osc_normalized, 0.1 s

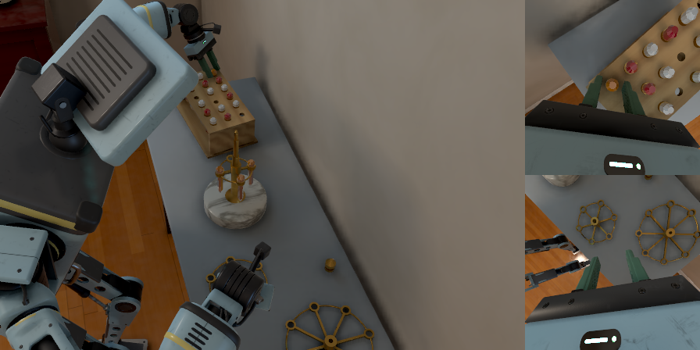R 478 -170 223, 9 43 -90, 98 -21 0, 46. L 313 737 120, 43 -19 -88, -41 -91 -1, 36. Base. Camera 481 -730 1220, 1 67 -74, 100 3 5

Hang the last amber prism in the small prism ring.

[0.000, 0.000, 0.000, 0.000, 0.000, 0.000, 0.16, 0.000, 0.000, 0.000, 0.000, 0.000, 0.000, 1.00, 0.000, 0.000, 0.000]
